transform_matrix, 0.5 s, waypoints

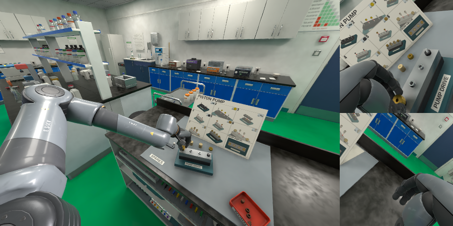R 487 -414 223, 0 1 -100, 97 -22 0, 56, tips 17 11 124, 27 83 125, 6 83 124, -16 83 121. L 550 141 114, 0 0 -100, -92 39 0, 14, tips 17 -31 123, 25 -61 124, 6 -62 124, -14 -42 56. Base. Camera 131 37 583, 78 34 -52, 40 -92 0
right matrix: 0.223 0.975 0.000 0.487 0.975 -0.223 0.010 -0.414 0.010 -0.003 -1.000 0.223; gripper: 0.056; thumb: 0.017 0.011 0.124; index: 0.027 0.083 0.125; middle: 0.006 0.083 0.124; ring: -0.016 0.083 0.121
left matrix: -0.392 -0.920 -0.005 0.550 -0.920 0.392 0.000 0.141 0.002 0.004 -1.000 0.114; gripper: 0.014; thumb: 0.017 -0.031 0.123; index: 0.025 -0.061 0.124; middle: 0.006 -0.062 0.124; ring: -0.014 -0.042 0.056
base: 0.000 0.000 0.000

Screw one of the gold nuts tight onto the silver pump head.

right matrix: 0.222 0.975 -0.002 0.488 0.975 -0.222 0.010 -0.415 0.009 -0.004 -1.000 0.222; index: 0.027 0.082 0.125; ring: -0.015 0.084 0.121
left matrix: -0.835 -0.550 0.013 0.554 -0.550 0.835 -0.009 0.140 -0.006 -0.015 -1.000 0.115; gripper: 0.000; thumb: 0.020 -0.049 0.117; index: 0.025 -0.055 0.122; middle: 0.006 -0.055 0.121; ring: -0.014 -0.043 0.056
base: 0.000 0.000 -0.001
